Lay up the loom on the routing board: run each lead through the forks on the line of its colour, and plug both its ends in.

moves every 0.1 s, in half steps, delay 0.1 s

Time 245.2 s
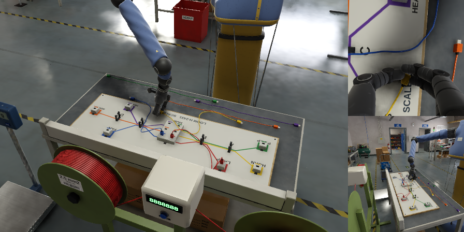C540 R483787603484598513539494592000t500486659i515498657m485517661e442636657

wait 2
Rt500512493
Rt500506497i500498499m500493497
Rt500499500i500501500m500499500
Rt500498500i500502500m500502500
Rt500497500i500503500m500503500
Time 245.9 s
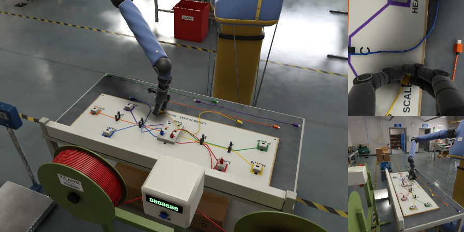C540 R483787603484598513539494592000t500486659i515499658m485517662e442636657

Rt500496500i500504500m500505500
Rt500491500i500515501m500508499
Rt500490500i500520502m500509499
Rt500493499i500519502m500504499
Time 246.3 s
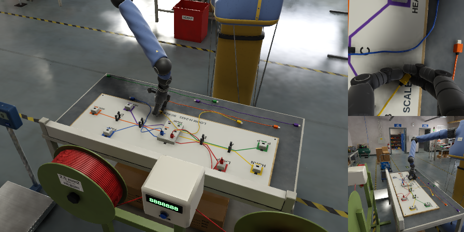C540 R483787603484598513539494592009t500481659i515504658m485522661e442636657

Rm500499499
Ri500506501
hold
hold
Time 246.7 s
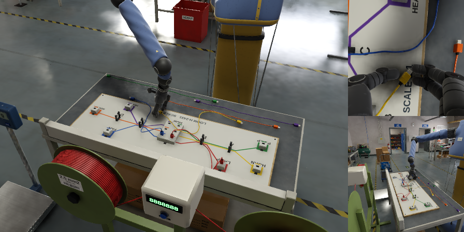C540 R483787603484598513539494592027t500474658i515522660m485525660e442636657

R504494502i500501500
R504490502501500502500
R503484500502500503500
R504480499506500508500
R508482497509500513500
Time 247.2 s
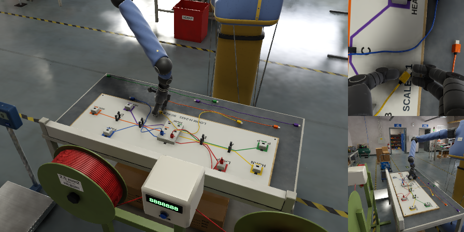C540 R483786603483598514539494592028t500474658i515524660m485524660e442635656

R511484495516500518500
R513486493519500523500e560504409
R514488492520500525500e577496392
R514490492519500526500e585492392
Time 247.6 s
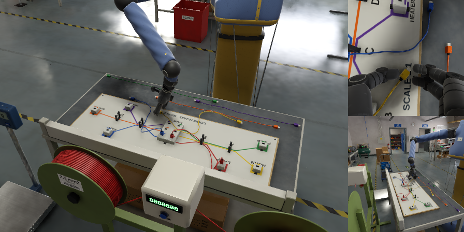C540 R485783603472593523540490591028t500474658i515524660m485524660e450636643

R514490495518500524500e584492402
R509492496514498519500e574490419
R506494498509498513500e557492442
R503494500506500508500
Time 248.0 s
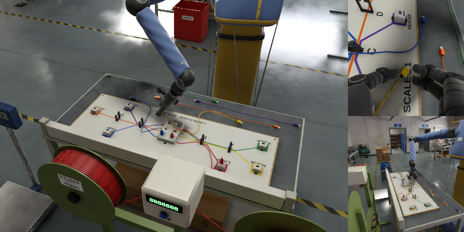C540 R486781601458584534541485590028t500474658i515524660m485524660e466633623

hold
hold
hold
hold
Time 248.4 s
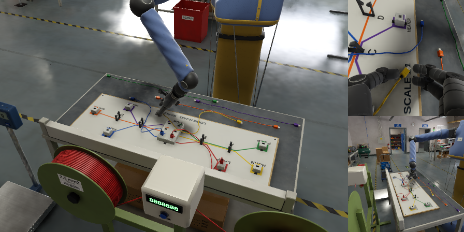C540 R486781601455582536542484589028t500474658i515524660m485524660e470632619

R503496500498504497500
R501496502494510495500
R498496504490518493500
R495496506487524489500
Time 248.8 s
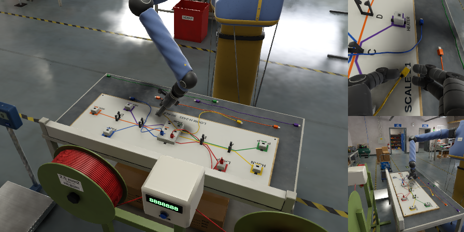C540 R486781601458583536545485588028t500474658i515524660m485524660e468632621

R495496506482530486500
R495494506481534484500
R495494506481532484500
R495494504485528486500e451492562
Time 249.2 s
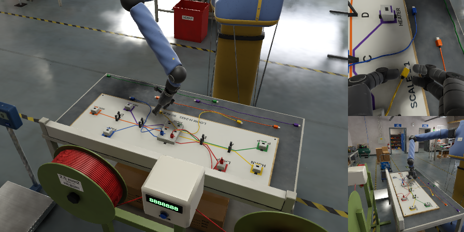C540 R485781602473590533562490578028t500474658i515524660m485524660e456630633

R498496504487520489500
R501496502493512493500
R501496504498506497500
R501496502
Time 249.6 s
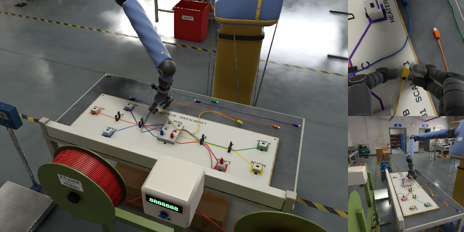C540 R485781602485595528572491569028t500474658i515524660m485524660e449628643

hold
hold
hold
R500502503493500497500t500501500
R500508503488500494500t500504499i500498499m500497499
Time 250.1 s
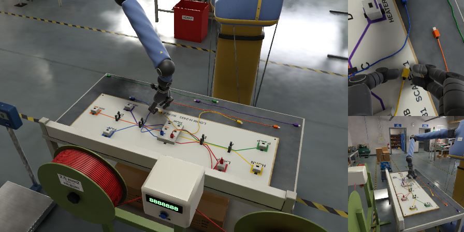C540 R484781602486595528573491568028t500474658i515524660m485524660e448628644

R501510502t500501500i500499500m500499500
R504510499t500503499i500497499m500497499
R506510495t500502501i500498501m500498501
R505510496t500502500i500499500m500498500
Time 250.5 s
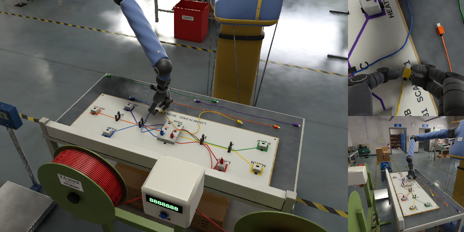C540 R484783602488597523573492568024t500476658i515522659m485523660e446629648

R504504499t500501501i500499501
R503500500t500501499i500498499m500498499
R501498502t500499500i500500501m500500501
Rt500503500i500496500m500496500
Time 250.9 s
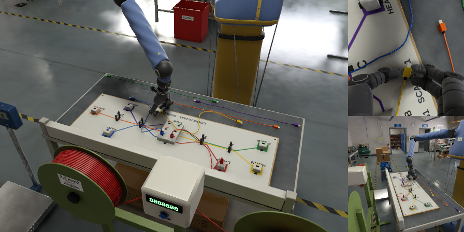C540 R485785601488597523573492568020t500478659i515521660m485521660e447631647

Rt500504501i500496501m500496501
Ri500495500m500495500
Rt500504500i500495500m500495500
Rt500504500i500495500m500495500
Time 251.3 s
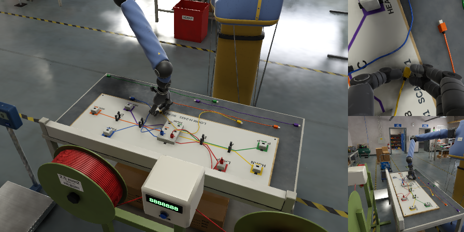C540 R485785601488597523573492568013t500481659i515517660m485517660e447631647

Rt500499500i500495500m500499500
Ri500495500
Ri500495500
Rt500501499i500500499m500498499
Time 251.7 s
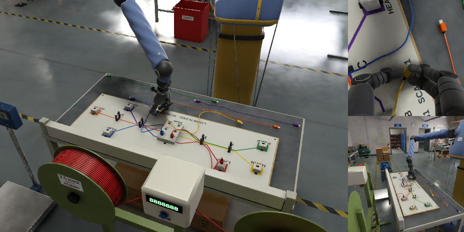C540 R485785601488597523573492568009t500482659i515511660m485515661e447631647

Rt500505498i500499498m500496498
Rt500507496i500497497m500494497
Rt500508496i500495498m500493497
Ri500496498
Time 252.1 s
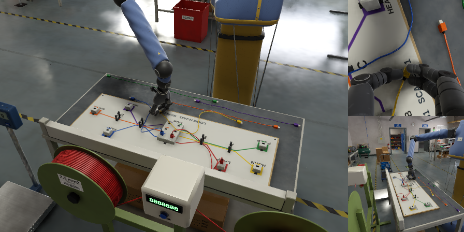C540 R485785601488597523573492568007t500483658i515509659m485515660e447631647

Rt500508496i500497499m500491496
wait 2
Rt500504498m500495498
Rt500499500i500501500m500499500
Rt500498500i500502500m500501500
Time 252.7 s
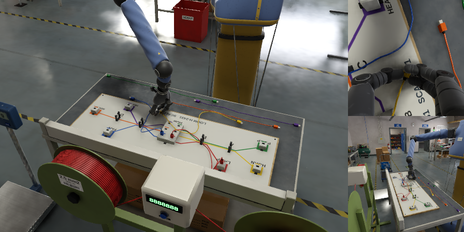C540 R485785601488597523573492568004t500484659i515505657m485515661e447631647

Rt500497500i500504500m500503500
Rt500496500i500505501m500505500
Rt500493500i500513502m500508500
Rt500495500i500513502m500505499
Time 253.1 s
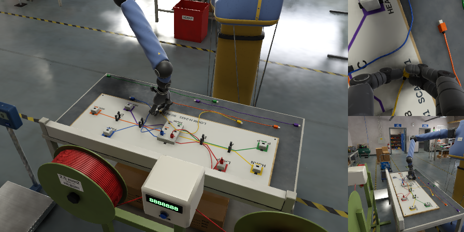C540 R485785601488597523573492568009t500481659i515508657m485518661e447631647

Ri500511502
hold
Ri500503501
hold
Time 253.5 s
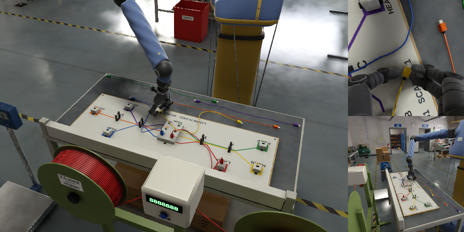C540 R485785601488597523573492568023t500476659i515520659m485522660e447631647

Rt500501500
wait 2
R502498499493512497500
R500498497489522495500
R498496501490516497500
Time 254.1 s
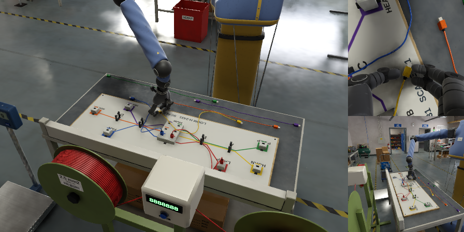C540 R485785601491597521577494564023t500477659i515522660m485522660e445631649

hold
hold
hold
Rt500505500i500495500m500495500
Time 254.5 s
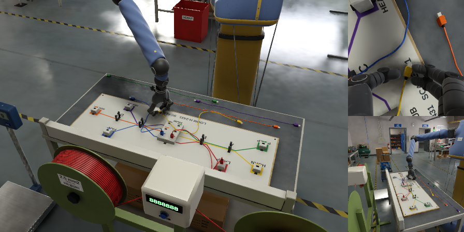C540 R485785601493598518579495561023t500477659i515522660m485522660e443631652

hold
Rm500495500
Rt500503500i500495500m500495500
Rt500503500i500495500m500495500
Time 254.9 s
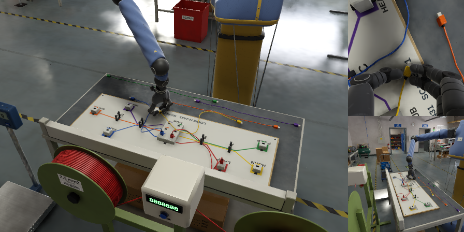C540 R485785601493598518579495561014t500481659i515517660m485518660e443631653

Rt500503500i500495500m500495500
Rt500499500i500495500m500499500
Ri500495500
Ri500495500
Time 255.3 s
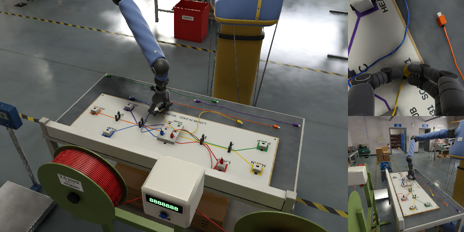C540 R485785601493598518579495561008t500482659i515511660m485515661e443631653

Rt500502499i500500499m500498499
Rt500505498i500499499m500496498
Rt500508496i500498498m500494497
Rt500508496i500496498m500493497
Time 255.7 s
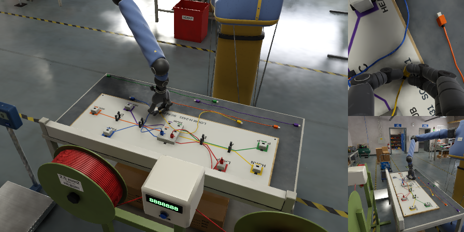C540 R485785601493598518579495561006t500483659i515509659m485515660e443631653

Rt500508496i500496498m500492496
Rm500491496
Ri500498499m500490495
Rt500508496
R501494502t500512493i500495498m500486493
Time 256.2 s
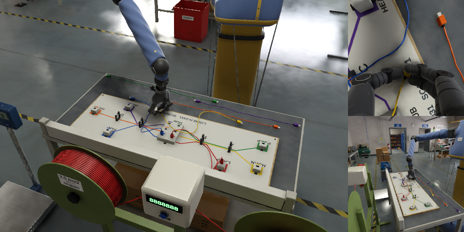C540 R485785601493598518579495561004t500484659i515505657m485515661e443631653

R501488502t500518489i500491495m500481490
R506474501499502498500t500518488i500491495m500480489
R512456499497504500500t500519488i500493496m500478488e489476513
R520436493491508501500i500494497m500476487e486466518
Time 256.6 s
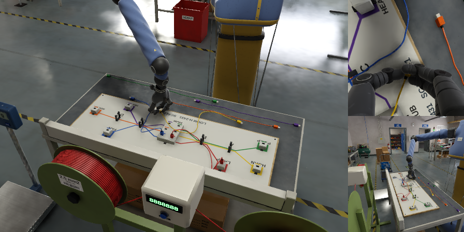C540 R485783601493598518580494560000t500486659i515499655m485517662e442630654

R532418487486512501500t500519488
R546406482480516500500i500494497m500475486
R557400476476522498500
R567404469474524499500e486472525
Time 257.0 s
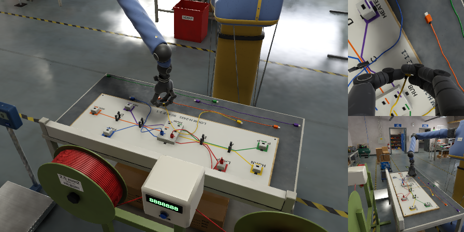C540 R491767598494600508584501553000t500487659i515499655m485517663e438622660

R573414462473526500500e493474507
R582430450472526498500t500519487i500493496m500474485e503482488
R591446441472526498500
R596460438470526500500
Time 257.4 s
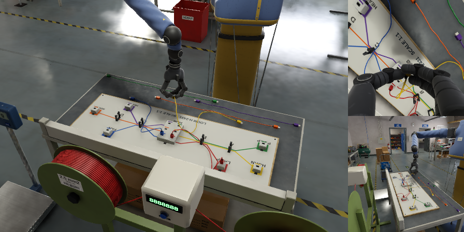C540 R507748589495599488593509535000t500486659i515498656m485517663e437616661

R598468434469526498500
R587476437469526498500e539512437
R562486443470526500500e533514447
R526504451469526498500t500520487m500473483e515522479
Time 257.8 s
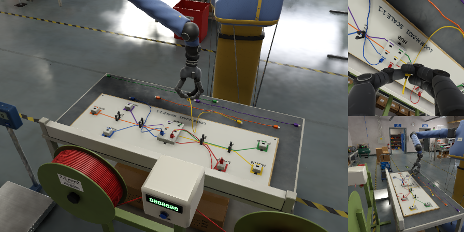C540 R526742574491594468598514513000t500487660i515498656m485516663e445618647

R483524460467526499500e490540517
R444540471468526501500e471550548
R416552480470524500500e458550575
R414556483474520499500e461542575
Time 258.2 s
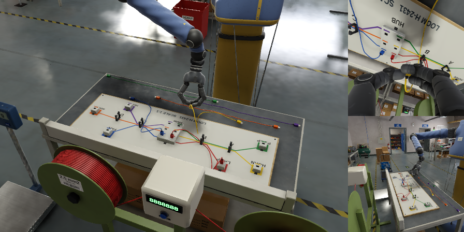C540 R527744564485587452599514493000t500487659i515498656m485517664e446624646

R428558486480516500500e472542560
R451552484486510501500e485534538
R471552487491504501500e493524517
R485546489t500519488i500493495m500472481
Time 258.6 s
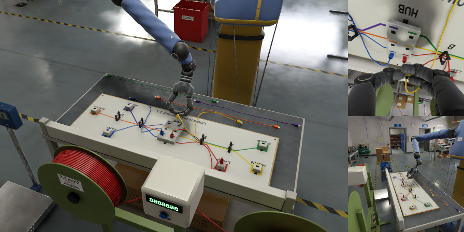C540 R509758558477578442596511476000t500488659i515498656m485517664e442633656

R491538491497500500500
R493530493
R496520498
R499508498
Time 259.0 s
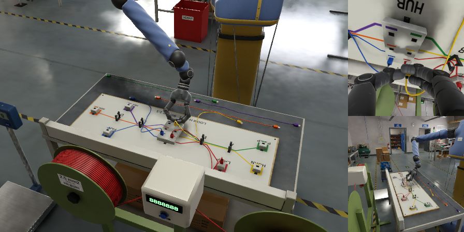C540 R507767556476577440596510475000t500488660i515498656m485517664e443637655

hold
R503498500
hold
hold
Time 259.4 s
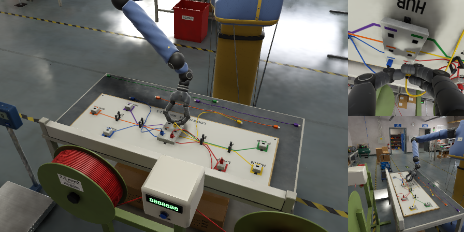C540 R506769555477577440596510475000t500488660i515498656m485517664e443637655

hold
R502502503499500498500t500518489m500471480
R502508503496502495500
R502516503494502492500
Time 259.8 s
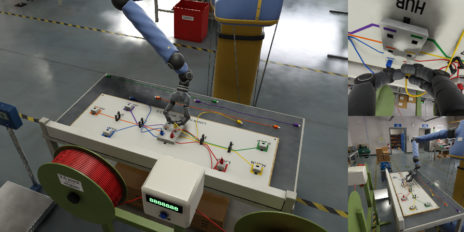C540 R506770555477577440596509475000t500487660i515498656m485517664e443638655

R501520504495502489500
R501518504496504491500
R501510504495502494500
R502504503
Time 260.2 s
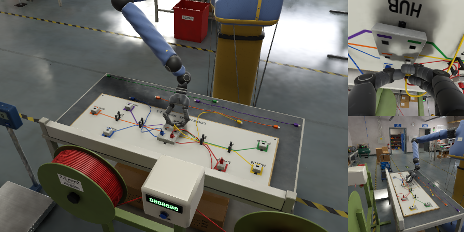C540 R506774555481576438596501472000t500487660i515498656m485517664e442640658

R502500503499500498500
hold
hold
hold
R500496503498500497500e498496504
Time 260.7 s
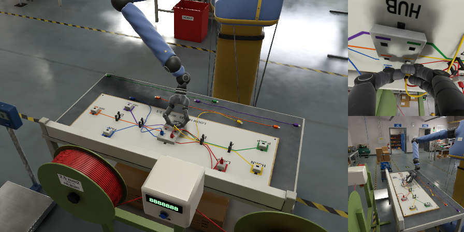C540 R506774556482576437596500472000t500487660i515498656m485517664e442641659

R495498504496502491500m500471479
R492498503495504486500
R491498504495504486500
R494498502
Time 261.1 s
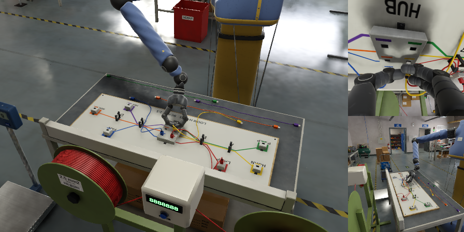C540 R505775556486575436595492470000t500487660i515498656m485517664e440640662

R497500500
hold
R503500500
R501496502t500517490m500470478
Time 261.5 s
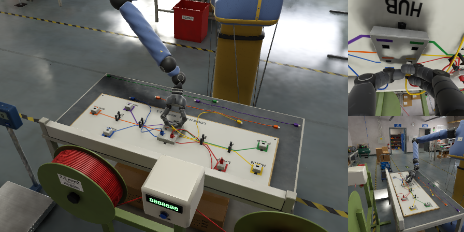C540 R504775556487575435595490470000t500487660i515498656m485517664e439640664

hold
hold
hold
hold
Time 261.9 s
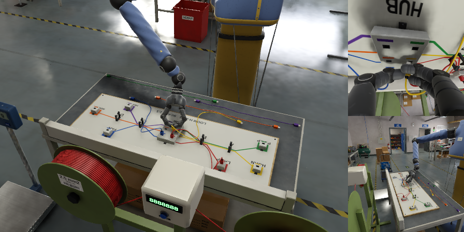C540 R504775556487575435595490470000t500487660i515498656m485516664e439640664

hold
R510496497505500496500
R515496497510500493500
R510498497
R503500500
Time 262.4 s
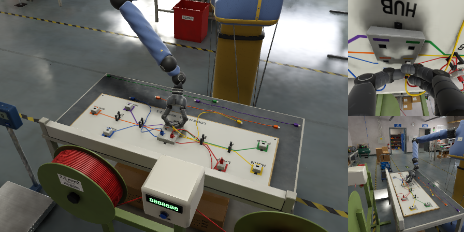C540 R506775555490578438595488470000t500487660i515498656m485516664e440640663

R498500501
R497498500
R494498499
R496500498
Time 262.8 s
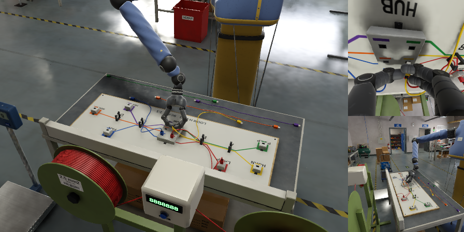C540 R505775555490578438595488470000t500487660i515498656m485516664e440640663

R503500500497502510500
R508498504494504519500
R510498503492500520500
R507500503493492515500
